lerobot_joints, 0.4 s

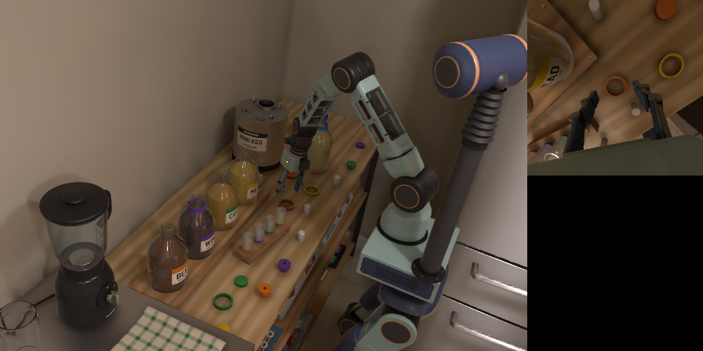R joints 9 40 -18 113 27 26 -23, 468 -188 72, 9 -4 -99, -39 -92 0, 76. Torso joints 404. Base. Camera -106 1317 1219, 34 -75 -56, -88 -47 9
{"j1.pos": 8.8, "j2.pos": 39.7, "j3.pos": -17.8, "j4.pos": 112.9, "j5.pos": 27.4, "j6.pos": 25.5, "j7.pos": -23.3, "grip.pos": 55, "t1.pos": 403.6, "forward.pos": 0.0, "left.pos": 0.0, "turn_left.pos": 0.0}

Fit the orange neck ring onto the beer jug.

{"j1.pos": 11.7, "j2.pos": 45.1, "j3.pos": -14.0, "j4.pos": 111.9, "j5.pos": 29.4, "j6.pos": 20.6, "j7.pos": -25.3, "grip.pos": 55, "t1.pos": 403.6, "forward.pos": -0.2, "left.pos": 0.2, "turn_left.pos": 0.0}
